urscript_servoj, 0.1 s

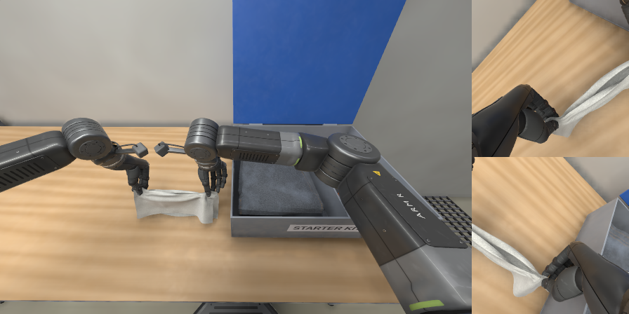R joints 91 5 -83 93 71 -96 86, 419 88 100, -38 0 -93, 93 1 -38, 0, tips 15 34 124, 22 48 125, 4 48 126, -12 47 122, -27 53 108. L joints 102 69 -96 115 82 -78 42, 421 305 101, -37 3 -93, -92 7 37, 0, tips 15 -37 123, 22 -49 125, 4 -47 125, -12 -47 122, -28 -58 108. Torso joints 234. Base. Head 0 38. Camera 127 3 527, 72 0 -69, 0 -100 0
servoj([1.5899, 0.0799, -1.4525, 1.6286, 1.2411, -1.6688, 1.4990]) # right
rq_move(255) # right
set_thumb([0.015, 0.034, 0.124]) # right
set_index([0.022, 0.048, 0.125]) # right
set_middle([0.004, 0.048, 0.126]) # right
set_ring([-0.012, 0.047, 0.122]) # right
set_little([-0.027, 0.053, 0.108]) # right
servoj([1.7872, 1.2078, -1.6759, 2.0114, 1.4321, -1.3666, 0.7416]) # left
rq_move(255) # left
set_thumb([0.015, -0.037, 0.123]) # left
set_index([0.022, -0.049, 0.125]) # left
set_middle([0.004, -0.047, 0.125]) # left
set_ring([-0.012, -0.047, 0.122]) # left
set_little([-0.028, -0.058, 0.108]) # left
set_torso([0.234])
set_base([0.000, 0.000, 0.0000])
set_head([0.0013, 0.6647])

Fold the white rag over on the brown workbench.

servoj([1.5743, 0.0694, -1.4569, 1.5314, 1.2641, -1.6415, 1.4201]) # right
set_thumb([0.022, 0.081, 0.095]) # right
set_index([0.017, 0.021, 0.109]) # right
set_middle([0.005, 0.032, 0.116]) # right
set_ring([-0.013, 0.048, 0.122]) # right
servoj([1.7643, 1.1383, -1.6853, 1.9059, 1.4611, -1.3787, 0.7012]) # left
set_thumb([0.023, -0.082, 0.095]) # left
set_index([0.017, -0.021, 0.109]) # left
set_middle([0.005, -0.033, 0.117]) # left
set_ring([-0.012, -0.048, 0.122]) # left
set_little([-0.027, -0.058, 0.108]) # left
set_torso([0.236])
set_base([0.000, 0.000, 0.0003])
set_head([0.0030, 0.6638])
